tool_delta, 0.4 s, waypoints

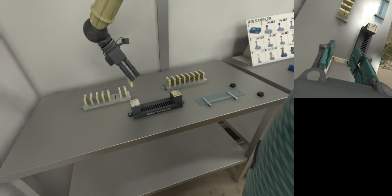R -100 292 636, 44 88 18, 37 0 -93, 51. Base. Camera 457, -5 57 82, 100 10 0

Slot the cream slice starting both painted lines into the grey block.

R529533514455501582490 B500500500
